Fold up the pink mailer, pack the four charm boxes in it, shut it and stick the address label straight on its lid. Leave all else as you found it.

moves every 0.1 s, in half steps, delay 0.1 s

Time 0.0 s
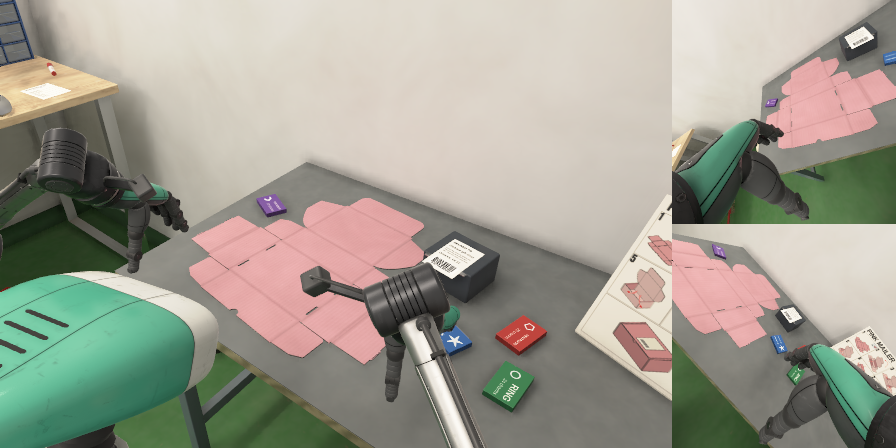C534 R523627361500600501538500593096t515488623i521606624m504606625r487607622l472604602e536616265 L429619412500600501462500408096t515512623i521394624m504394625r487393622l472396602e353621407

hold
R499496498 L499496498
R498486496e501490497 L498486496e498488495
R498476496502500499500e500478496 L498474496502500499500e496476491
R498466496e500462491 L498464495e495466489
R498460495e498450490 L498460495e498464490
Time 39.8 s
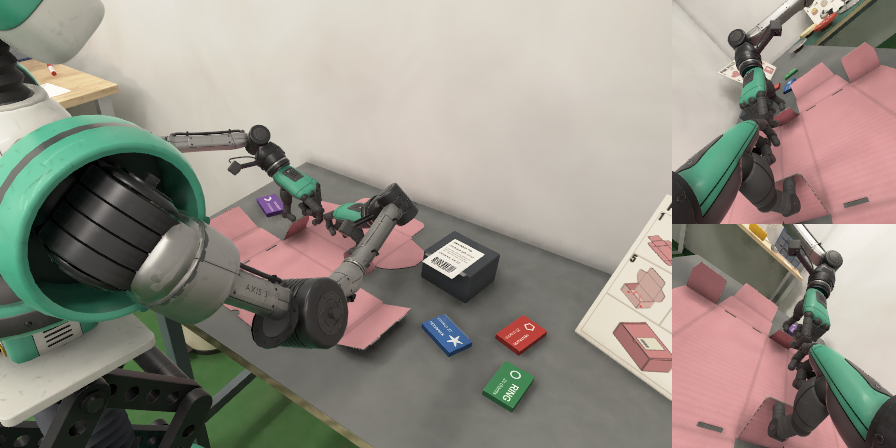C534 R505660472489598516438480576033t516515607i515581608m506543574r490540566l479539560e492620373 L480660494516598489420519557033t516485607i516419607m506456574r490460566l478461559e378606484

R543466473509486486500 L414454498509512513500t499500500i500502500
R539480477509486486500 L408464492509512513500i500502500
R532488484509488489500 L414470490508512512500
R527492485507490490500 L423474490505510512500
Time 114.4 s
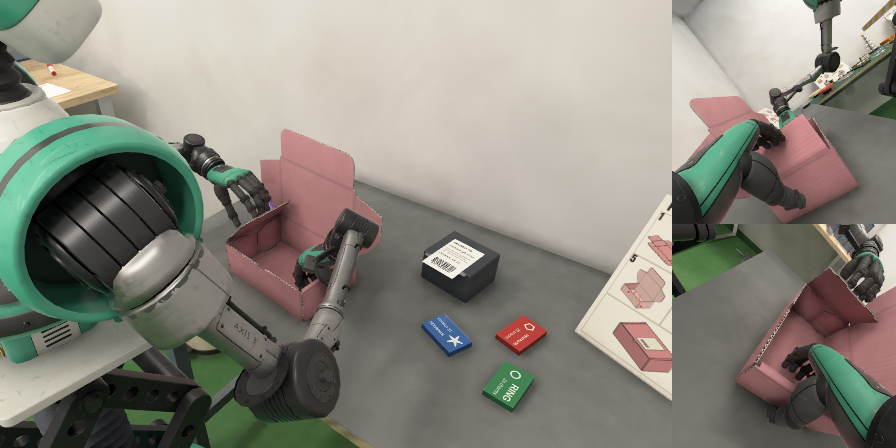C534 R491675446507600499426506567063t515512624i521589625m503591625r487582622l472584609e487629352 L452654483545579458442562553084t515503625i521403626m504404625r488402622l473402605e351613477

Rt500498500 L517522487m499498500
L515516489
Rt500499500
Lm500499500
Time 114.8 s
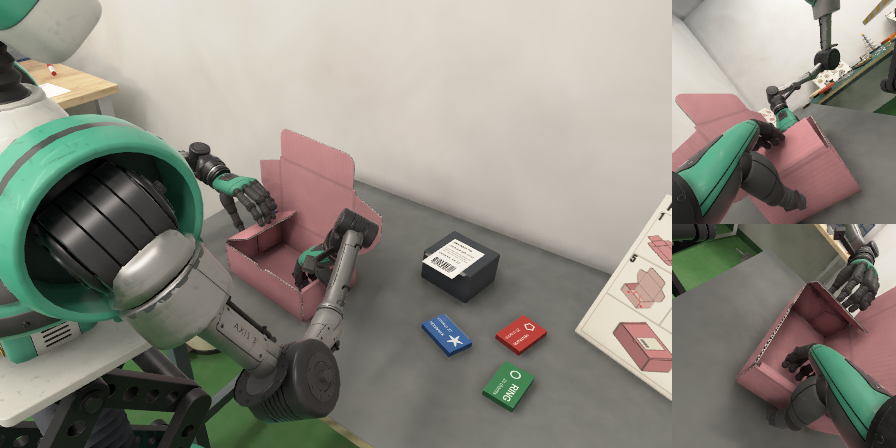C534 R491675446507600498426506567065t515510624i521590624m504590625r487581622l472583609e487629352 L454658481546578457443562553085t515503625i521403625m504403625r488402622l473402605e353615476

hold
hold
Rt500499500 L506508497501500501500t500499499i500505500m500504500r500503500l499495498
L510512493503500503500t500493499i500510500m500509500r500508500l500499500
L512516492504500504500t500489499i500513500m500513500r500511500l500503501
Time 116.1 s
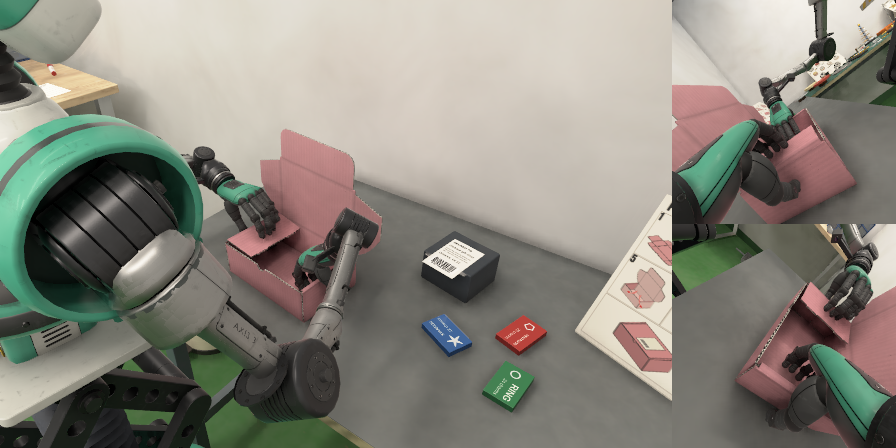C534 R491675446507600498426507567066t515508624i520590624m504590625r487581622l472583609e487629352 L456662480541583463439555557050t515484624i521421625m504417625r488421622l473415609e354615476

L506514495530500524500m500502500
L506514495529500522500t500495500i500504500m500503500r500504500l500504500
L506514497529498519500i500504500m500503500
L503512500532498511500t501495499i500504499m500503499r500504500l500503500
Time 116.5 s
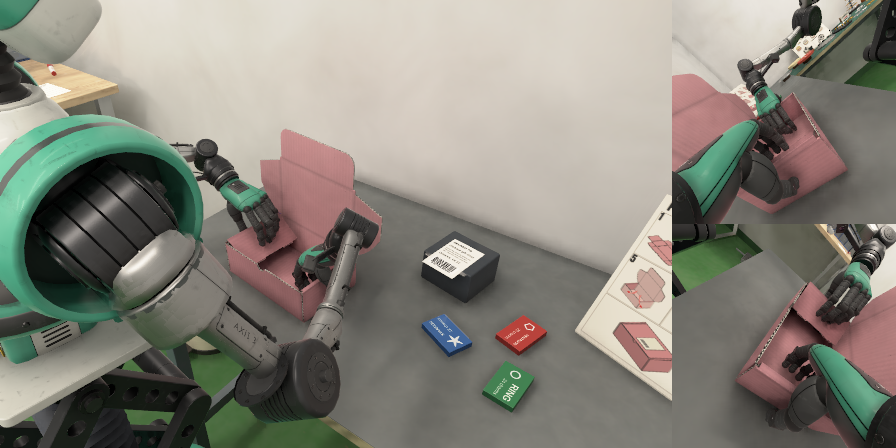C534 R491675446507600498426507567066t515509624i520590624m504590625r487581622l472583609e487629352 L456665479527594481432533565043t515481624i521425625m504421625r488426622l472424609e353610480

L503512503532496503500t501494499i500504499m500503499r500503500l500503500
L501512504531496496500i500504500m500503500
L503510506533496494500
L503510506533496494500t499496499i500504499m500502500r500502500l500502500
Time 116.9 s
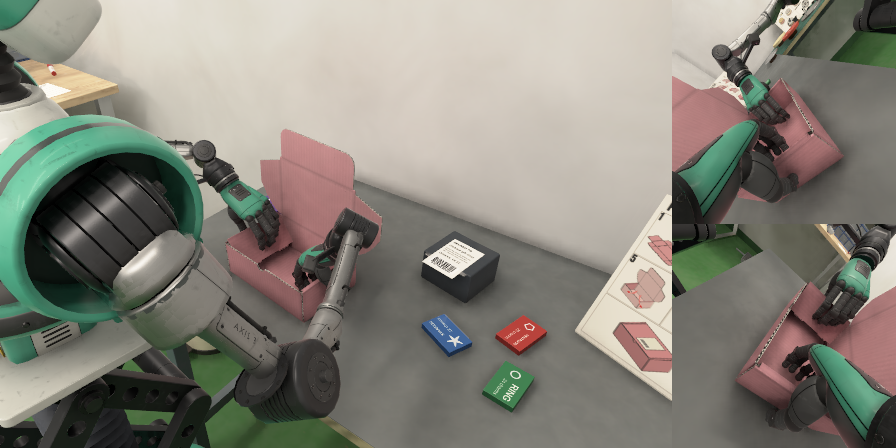C534 R491675446507600498426507567066t515509624i520590624m504590625r487581622l472583609e487629352 L456668481524597506429514569034t516476624i521429625m504425625r488430622l472428609e349607482

L503512506531496493500t499495499i500505499m500503500l500502500
L503512509529496487500t500494499r500502500l500502500
L501514510529498481500t500494499i500505500m500502500
L502516511528498477500t500494499i500506499m500502499r500502500l500502500
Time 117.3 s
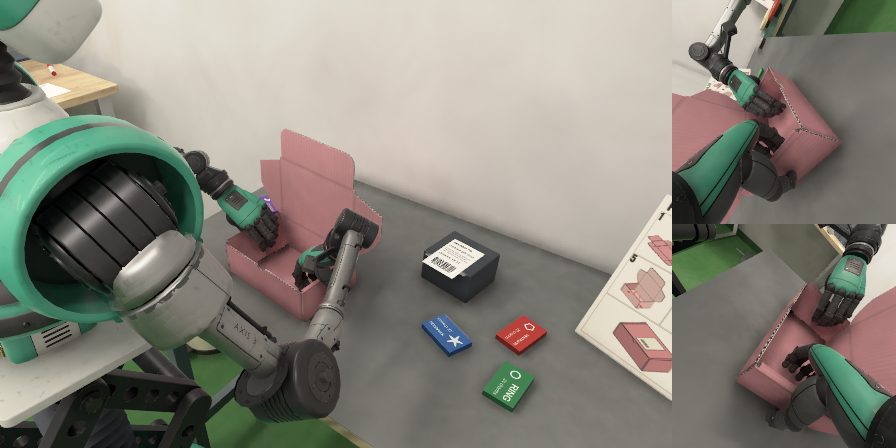C534 R491675446507600498426507567067t515509624i520590624m504590625r487581622l472583609e487629352 L456669483531591527427504569027t516471623i521431625m504428625r488432622l472430609e345606481

L504518510526498478500t500494499i499508499m500503500r500502500
L505518512526498478500t500493499i499510498m500503500l500502500
L505518512525498480500t500492498m500503500r500502500
L505514509517498487500t500491498i500511498m500503500r500502500l500502500
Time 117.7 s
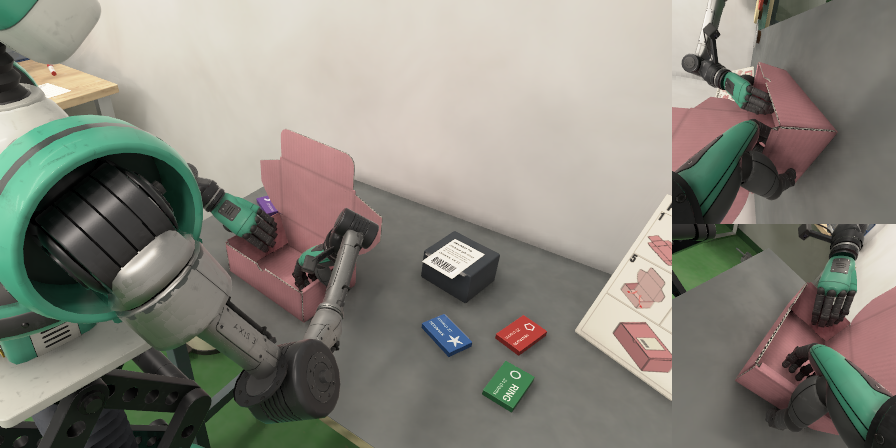C534 R491675446507600498426507567067t515509624i520590624m504590625r487581622l472583609e487629352 L457671484543581541427503569023t516469623i521431625m504431625r488434622l472432609e341607478

L504510507t501490497i500512497m500503499
Lt501489497r500501500l501502500
Lt501487496i499511497m500502499r500501500
Lt501488497r500501500
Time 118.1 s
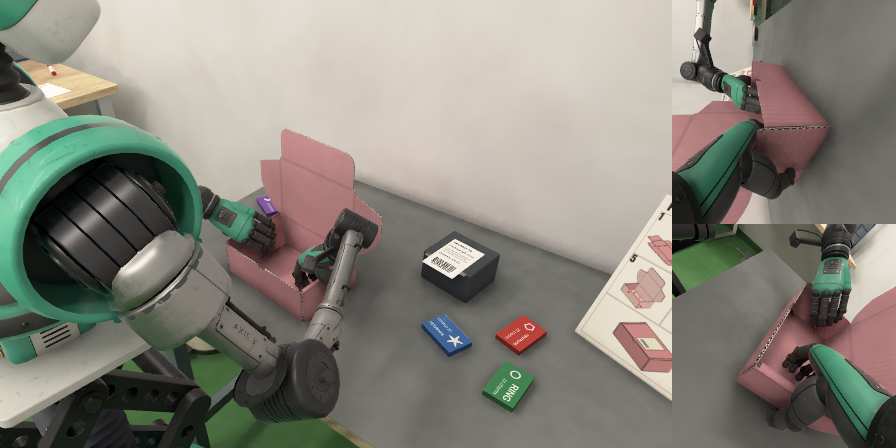C534 R491675446507600498426507567066t515509624i520590624m504589625r487581622l472583609e487629352 L457672484547574547427503569019t516468622i521434624m504434624r488436622l472434609e339609476

Ll500501500
Lt502487496i500512497m500502500r500501500
L504508507t502483495i500514497m500503500
L502508511t502482494i500515496m500503499
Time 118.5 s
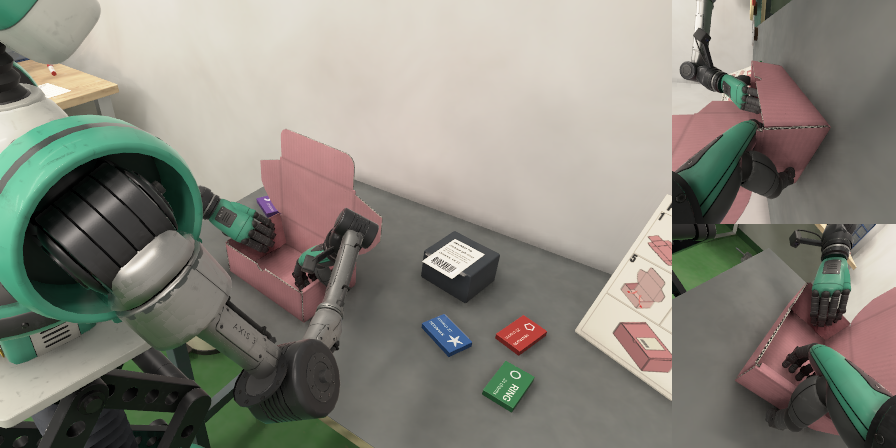C534 R491675446507600498426507567066t515509624i520590624m504589625r487581622l472583609e487629352 L457672484547574547427503569017t515467622i521434624m504435624r488437622l473435609e339609476

L501510510t503481493i499516496m500504499r500501500l500501500
L502508511t503481493i499517495m500505499r500502500l500502500
L503508509t503481493
Lt504480492i499518494m500506498r500503500l500502500
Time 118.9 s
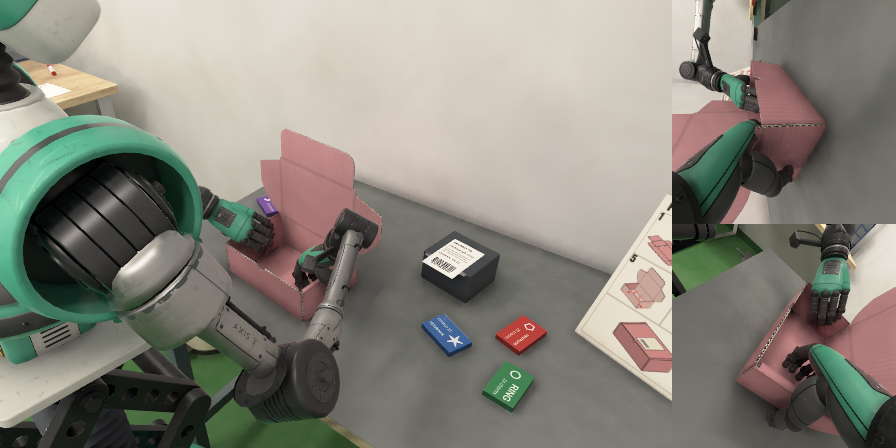C534 R491675446507600498426507567066t515509624i520590624m504589625r487581622l472583609e487629352 L457672485547574547427502569011t515463622i521437625m504437624r488438622l473436609e339608476

Lt504479492i499518494m501506498r500505498l500502500
Lt505478491i499519493m501507497r500506498
Lt505477490l500502500
Lt505476489i498519492m500507497
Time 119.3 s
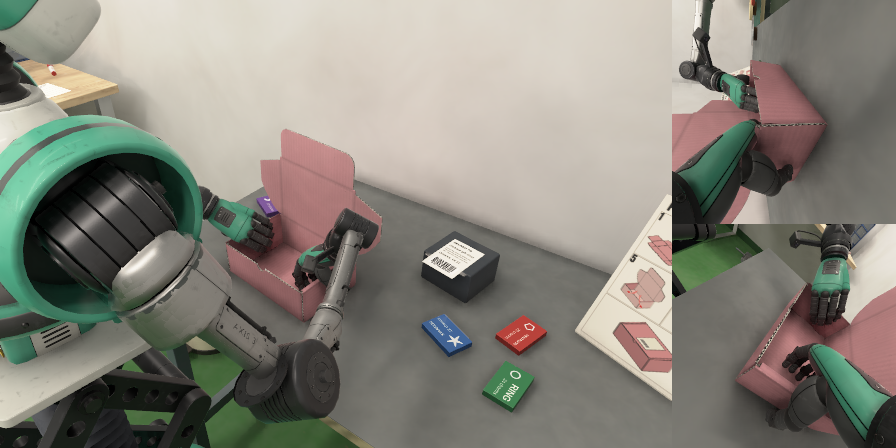C534 R491675446507600498426507567066t515509624i520590624m504589625r487581622l472583609e487629352 L456672485547574548427502569008t514462622i522439625m505439624r487440622l472439609e339608476

hold
Lt506475488i498520492r501505498
Lt506474488i498521492m500507497
L504504507t507473487i498521491m500508497
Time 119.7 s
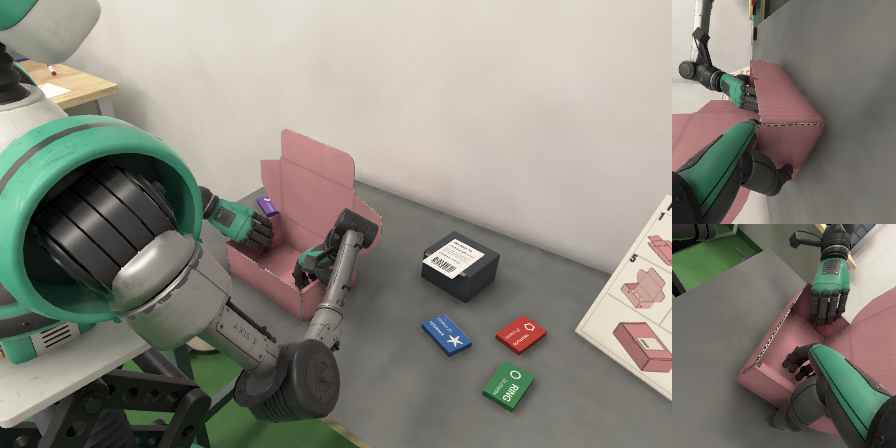C534 R491675446507600498426507567066t515509624i520590624m504589625r487581622l472583609e487629352 L456672485547574548427502569007t514461622i522439625m504439624r487440622l472440609e339608476

L504502504t507472487i498521491
L503502506t507471485i498522490
L503502506m500508496r500506498
hold
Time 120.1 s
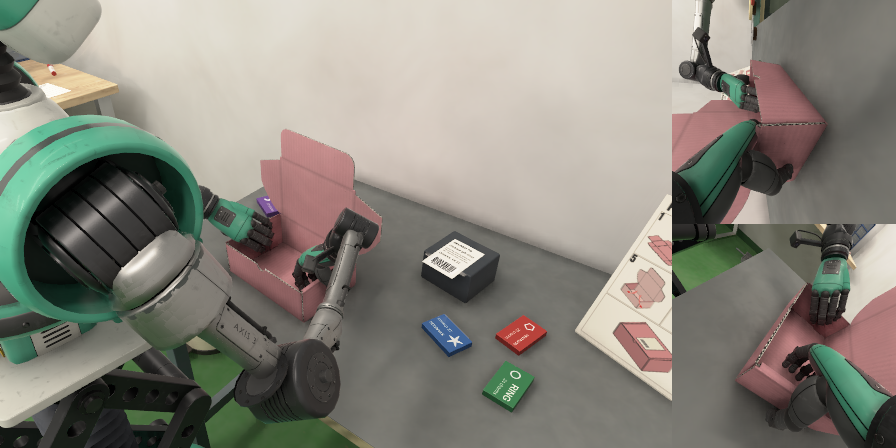C534 R491675446507600498426507567066t515509624i520590624m504589625r487581622l472583609e487629352 L456672485547575547427502569007t514461622i520440625m504439624r488440622l472440610e339608477

hold
Lt507475489i502519493m501507497
L505508506t506483493i503515495m501505498r501504498
L505512506t506488496i502512496m501504498r501504499
L503516506t505491497i501510496m500502498r500503499
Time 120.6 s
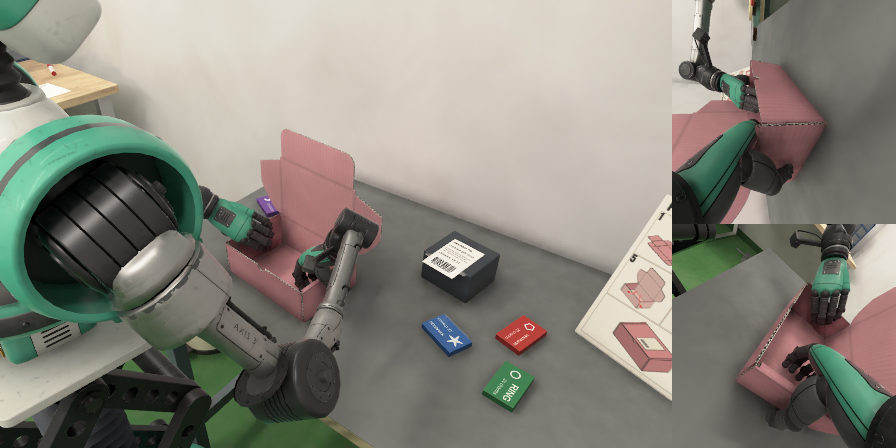C534 R491675446508600498426507567066t515509624i520590624m504589625r487581622l472583609e487629352 L456672485547574548427502569007t515462622i521440625m504439624r488440622l472440609e339608477

L503518506t504493498i500509497m500502499r500502499
L503520506t504495499i500507498m500501500
Lr500501500
L500518506t503495499i500505498m500499500r500500501
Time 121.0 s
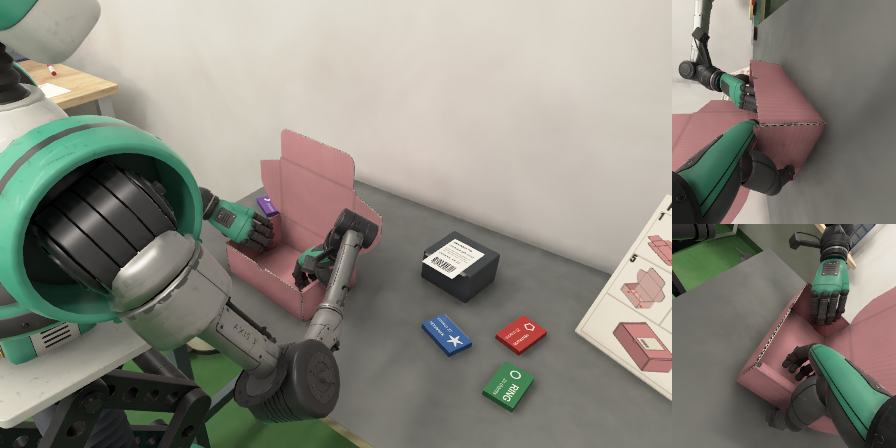C534 R491675445507600498426507567066t515509624i520590624m504589625r487581622l472583609e487629352 L457673485547574547427503569009t516464623i521441625m504440624r487441621l472440609e339608476

L500518506t502494499i500505499m500501500l500501500
Lm500500501r500501500
L500518506r500502499
Li500506498l500501500
Lt502493498m500501500l500502500
hold
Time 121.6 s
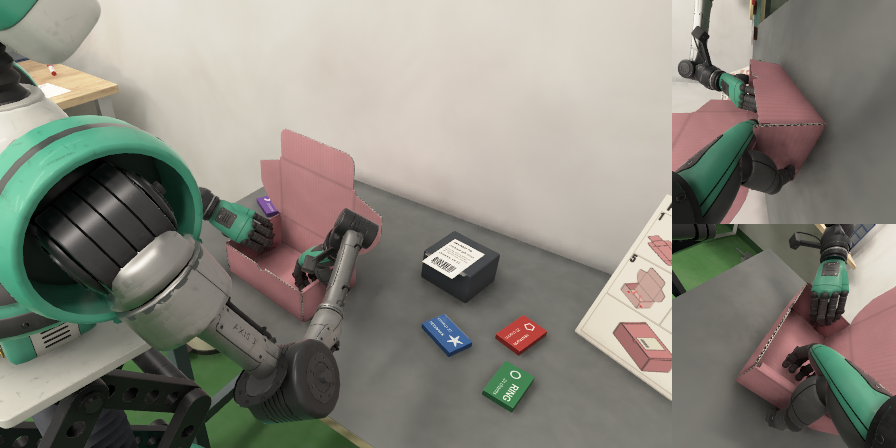C534 R491675445507600498426507567066t515509624i520590624m504589625r487581622l472583609e487629352 L457673485547575547427503568009t516464624i521441625m504439625r487441622l472441609e339608477

hold
L500516506t503483494i499511497m500503499r500502499
L500514506t504471487i499517493m500506497r501503499
Lt504469485i499518492m500507497r501504499
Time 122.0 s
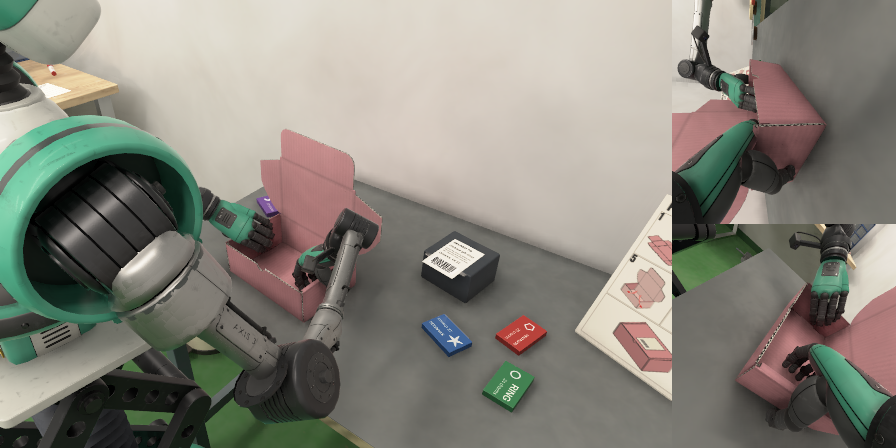C534 R491675445507600498426507567066t515509624i520590624m504589625r487581622l472583609e487629352 L457673485547575547427502568007t516464623i521442625m504441624r487441621l472442610e339608477

Li499517492l501504499
hold
Lt504470485
Lr500504499
Li498517492l501503499
hold
L501516504t504474488i497515494m500504499
L500520503t503480492i497512496m500502500r500503499
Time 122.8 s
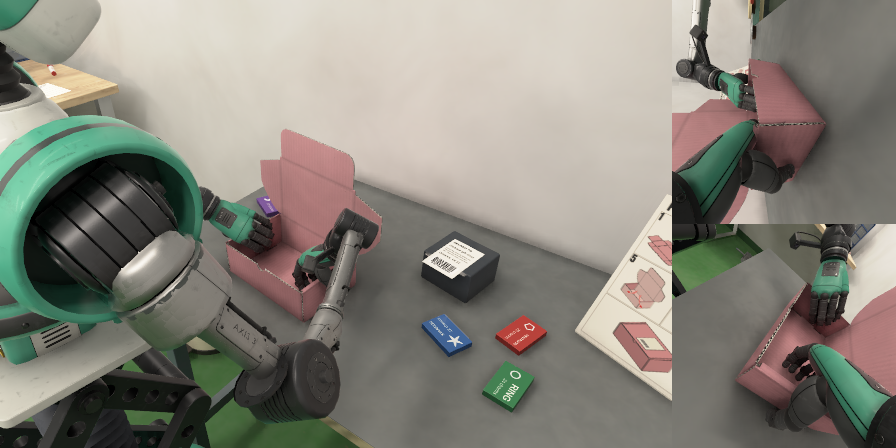C534 R491675445507600498426507567066t515509624i520590624m504589625r487581622l472583609e487629352 L457673485546575548427502568004t516462623i523444624m504443624r488443622l473443610e339609476

L500526506t502484494i498510496m500501500r500502499l500502499
L500532506t502487496i500508497m500499500
L500534506t501488496i500506498m500500499
Ri501495501 L500536506t501489496i500505498l501501500
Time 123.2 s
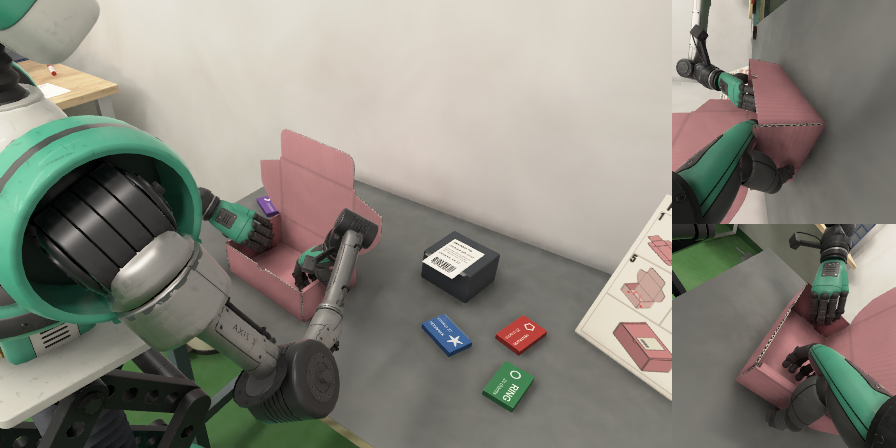C534 R491675445508600498427507568066t515509624i520591624m504589625r487581622l472583609e487629352 L457673485546575547427502568005t515463624i521444625m504442624r487443621l472443609e340609476

L498536507501502499500t501489496i500504498
L498536507t502490497i500504499m500500501r500501500
L498536507t502490497m500499501
L498536507i500503499
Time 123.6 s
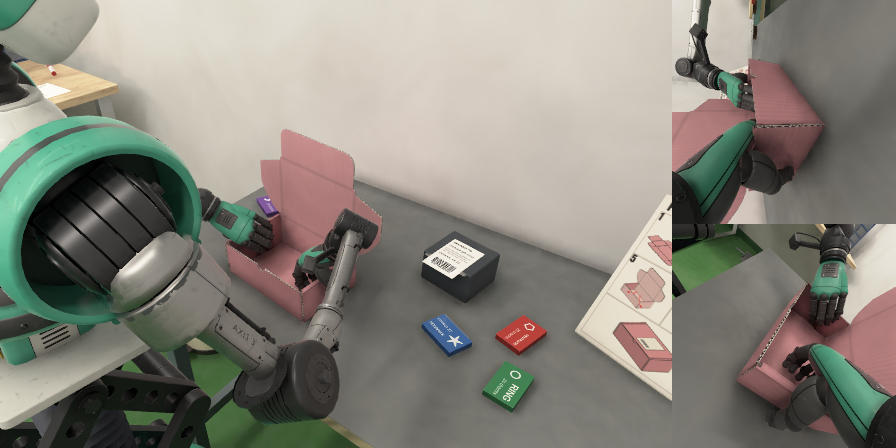C534 R491675445508600498427507568066t515509624i520591624m504589625r487581622l472583609e487629352 L457674485546575547427502568006t514464623i521444624m504442624r487443621l472443609e340609476

L498536507t502491498
hold
L498538507
hold
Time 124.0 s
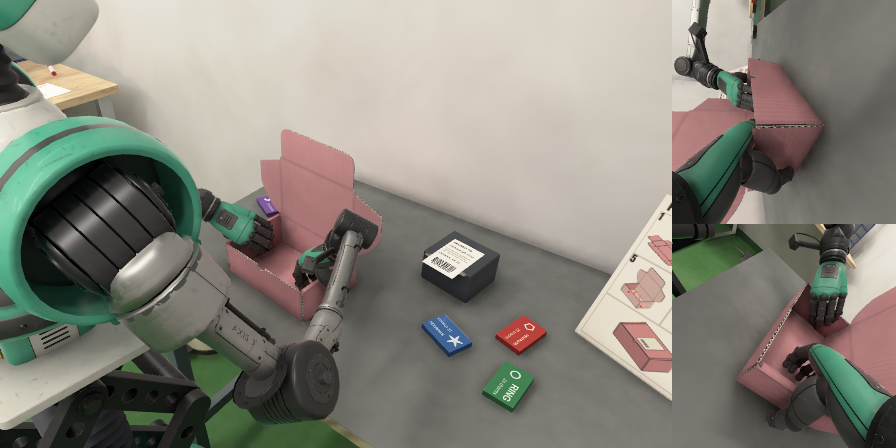C534 R491675445508600498427507568066t515509624i520591624m504588625r487581622l472583609e487629352 L457674485546576547426503568007t513465624i521445624m504441624r487443622l472443609e340609476

hold
L498536507
hold
hold
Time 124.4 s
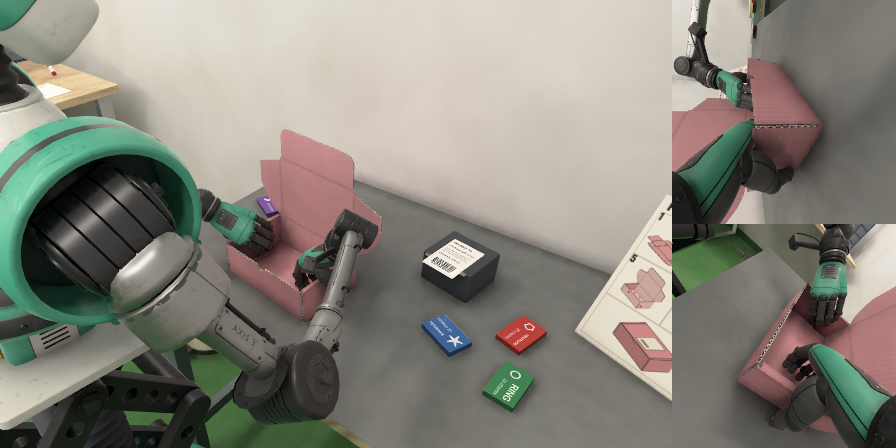C534 R491675445508600498427507568066t515509624i520591624m504588625r487581622l472583609e487629352 L457674485546576547426502568007t513465624i521445624m504441624r487443622l472443609e340609476

hold
hold
hold
hold
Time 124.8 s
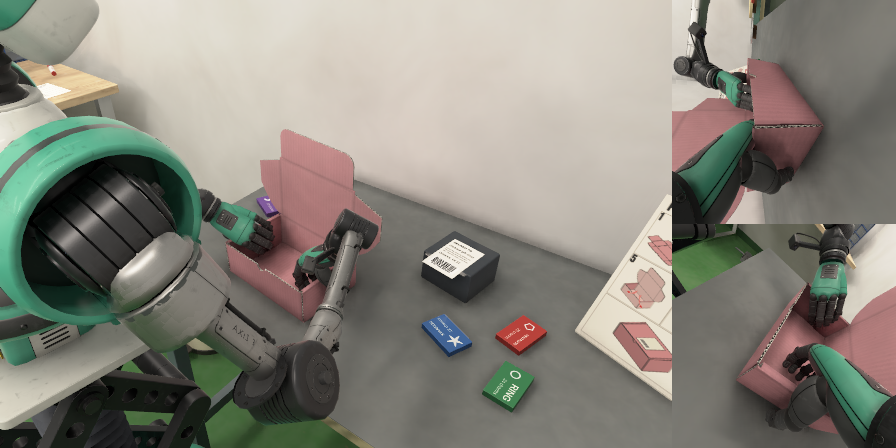C534 R491675445508600498427507568066t515509624i520591624m504588625r487581622l472583609e487629352 L457674485546576547426502568007t513465624i521445624m504441624r487443622l472443609e340609476

hold
R504504504499500501500
hold
R504504507499500499500t500497500i501499500m500502500r500509500l500505500
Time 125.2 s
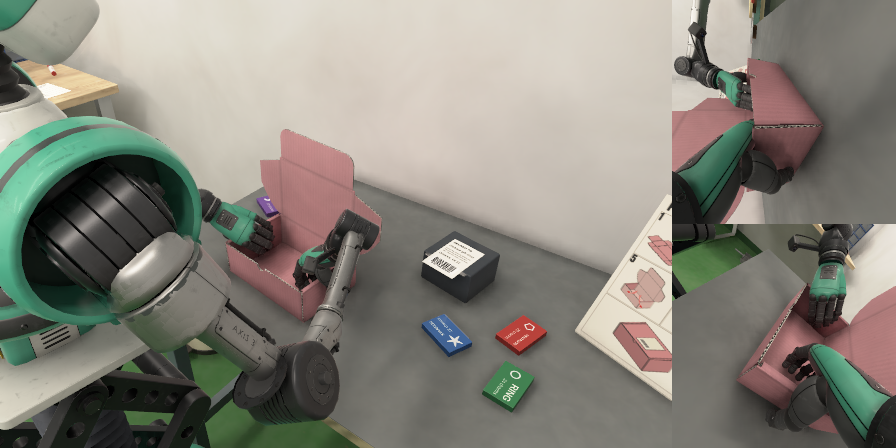C534 R492675445506600499427505568064t515509624i521588625m504587625r487581622l472583609e487629352 L457674485546576547427502568007t513465624i521445624m504441624r487443622l472443609e340609476

Ri500501500l500508499
hold
R501502504500500500500
hold
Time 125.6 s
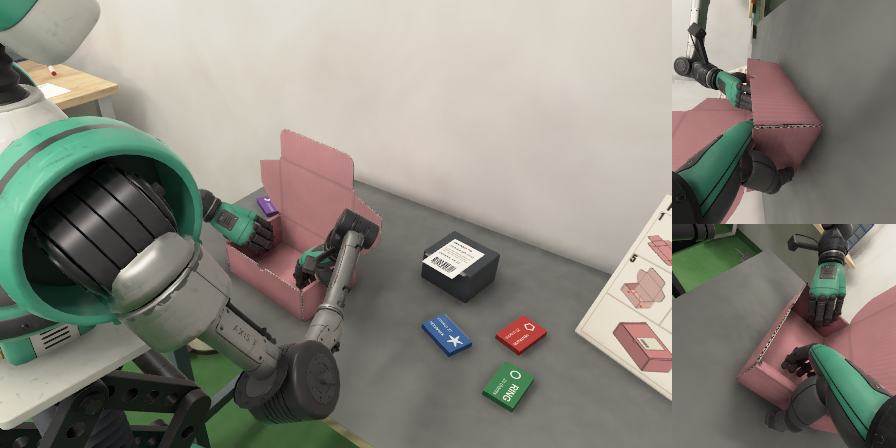C534 R492675445507600498427506568068t515506624i521588625m504589625r487590622l472591608e487629352 L457674485546576547427502568007t513465624i521445624m504441624r487443621l473443609e340609476

hold
hold
Rl501498501 Lt503491497
Rt500499500i500502500l501499501 L495528507506504497500t501496499i500501500
Rt500497500i500504500m500502500r500502500l500501500 L494522508509504497500t500501500i500499500r500499500l500499500
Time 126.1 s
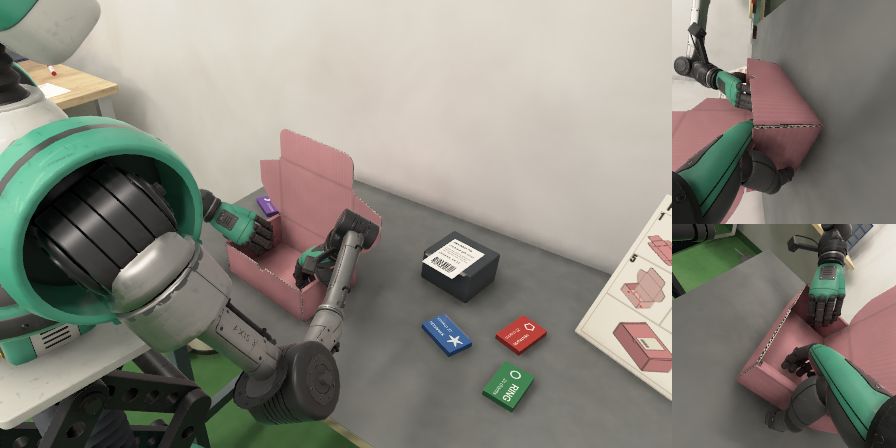C534 R491674445507600499427506568068t515505624i521588625m504589625r487590622l473590609e487629352 L457674485546576547427502568007t513465624i521444624m504441624r487443622l473443609e340609477

Rt500495500i500506500m500504500r500504500l499505498 L494518508m500499500
R503500503496500498500t500495500m500504500r500504500 L494514505t500502500i500499500m500498500r500498500l500498500
R501484499493500493500i500505500 L496508504496502504500t500502500i500498500m500497500r500497500l500497500
R500460494 L496504501487500515500t500503500i500497500m500496500r500496500l500496500
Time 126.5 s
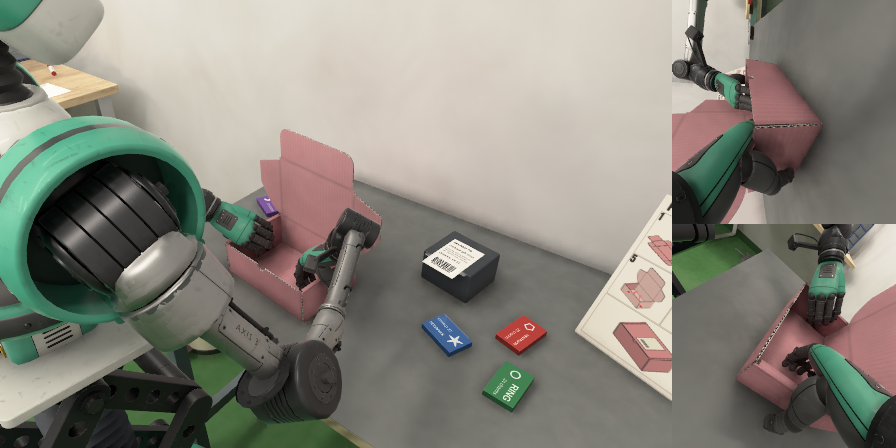C534 R492674445508600497427508568078t515500624i521594625m504593625r487594622l473592608e488628352 L456674485544577547427500569011t513467624i521442625m504440624r487441622l472441609e340609477

R497428494497500497500 L499500499481500521500t501509500i500489500m500491500r500490500l501490500
R502406493499502501500i500499500 L500492494478500523500t501514500i500483500m500486501r501490500l500484500
R511404482501512501500i500499500 L502468496476500525500t501517500i500481501m500483501r501487500l500486501
R522420468503524503500 L499444499475500523500t501518500i500482500m500482500r500483500l500480500
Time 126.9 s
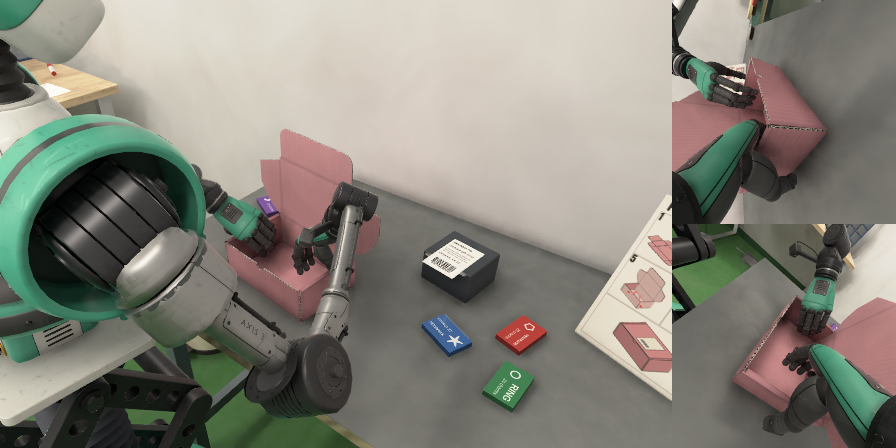C534 R492659444510599496427510568079t515500624i521595625m504594625r487594622l473592608e491627352 L455674484532587536427499568035t514478624i521428625m504428625r488431622l473428610e343607479

R529452457504534504500 L499426501472498523500t501518500i500483500m500482500r500479500l500484499
R534476455506538503500 L494422503471496524500t501514500i500486500m500486500r500483500l501487497
R536490453506538503500 L486426508471488522500m500493500r500489500l500492497
R539492453506538503500 L471440513474480519500
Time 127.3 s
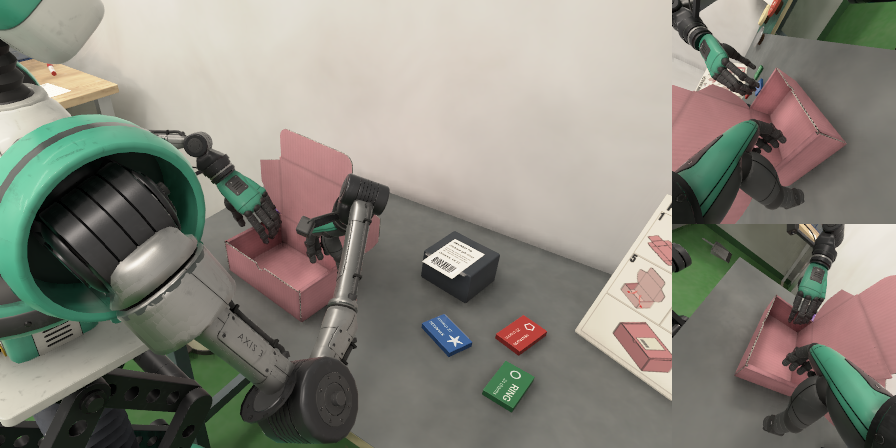C534 R499650434507600498448505585079t515500624i521594625m504594625r487594622l473592608e492625339 L453658484515597517425500566078t515499624i521406625m504406625r488407622l473407608e348602484

R536494453504538504500e478504441 L461460520480470513500
R534494455506538503500 L455476522486464508500
R530494459506534503500 L451486524490460504500
R528496463504530502500 L451488524491460503500
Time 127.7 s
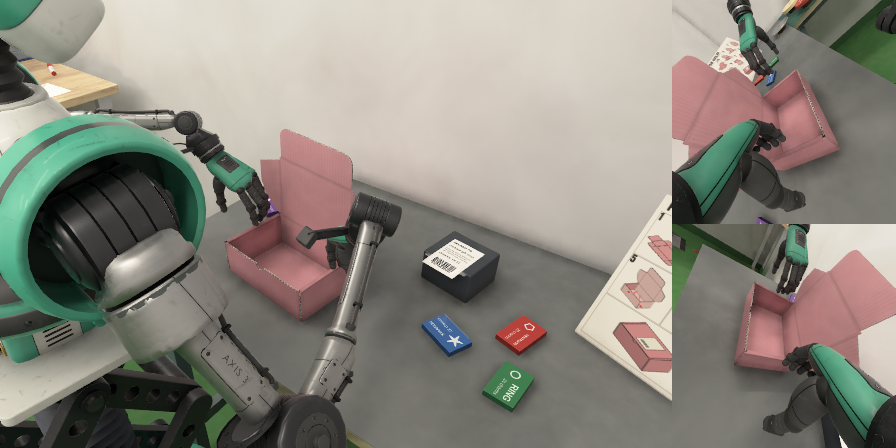C534 R506648425503600501472500596079t515500624i521594625m504594625r487594622l473592608e487626328 L444652488506599509411502546080t515501624i521406625m504406625r488405622l473406607e339595484

R524498470503524503500 L451490524491460503500
R518498478503518503500 L452490522493460504500
R510498488501510501500 L457490521493464504500
L463492518494470503500
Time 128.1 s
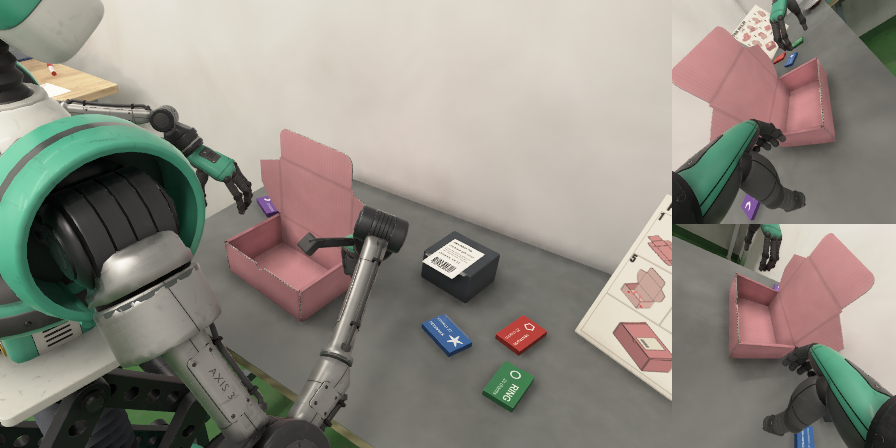C534 R510648420502600503485498599079t515500624i521594625m504594625r487594622l473592608e484626322 L435650492502600504402501520080t515501624i521406625m504406625r488405622l473406607e329587482

L468494516494476503500
R500500500 L475494512496480501500
L487496507497488500500
hold
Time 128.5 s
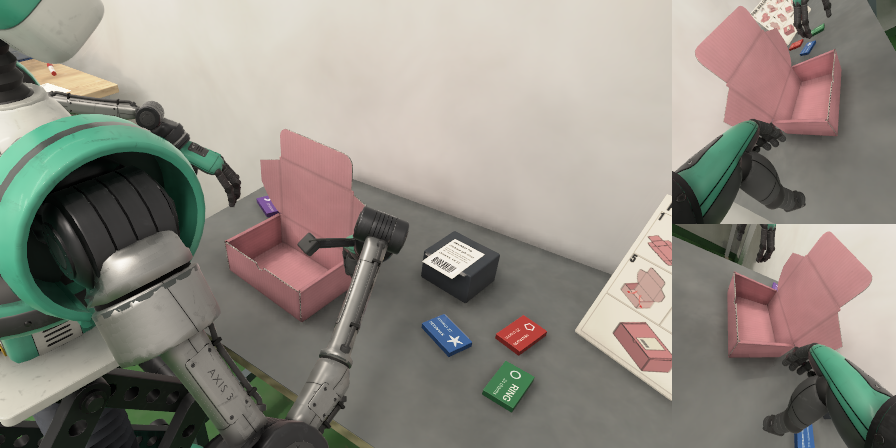C534 R510648420502600502485498599079t515500624i521594625m504594625r487594622l473592608e484625322 L430649495501600502400501506080t515501624i521406625m504406625r488405622l473406607e326583481

hold
L500500500
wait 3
R499500499 L496498498
hold
hold
